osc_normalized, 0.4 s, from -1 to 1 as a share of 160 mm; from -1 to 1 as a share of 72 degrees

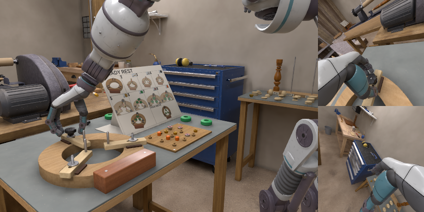R 598 53 574, 0 0 -100, 100 0 0, 119, tips 21 -14 152, 30 130 154, 6 130 155. L -36 935 79, 1 -1 -100, 4 -100 1, 51, tips 22 -22 153, 34 -93 155, 10 -94 154. Base. Camera -887 663 373, 97 -5 -24, -5 -100 0

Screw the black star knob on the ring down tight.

[0.000, 0.000, 0.000, 0.000, 0.000, 0.000, -1.00, 0.000, 0.000, 0.000, 0.000, 0.000, 0.000, 0.000, 0.000, 0.000, 0.002, 0.005, 0.000, 0.000, -0.005, 0.624, 0.15, 0.000, 0.000, 0.000, 0.000, 0.000, 0.000, 0.000, 0.000, 0.000, 0.000, 0.000, 0.000]
